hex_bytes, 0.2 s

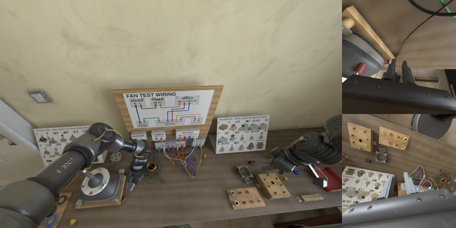R 426 512 224, -11 98 16, -84 -1 -55, 28. L -251 790 220, -34 84 -43, 84 7 -54, 18. Base. Camera 864, 0 67 75, 100 0 0

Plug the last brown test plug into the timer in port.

800800800800800800BFB84880D88C7F37B78E5D6C800800800
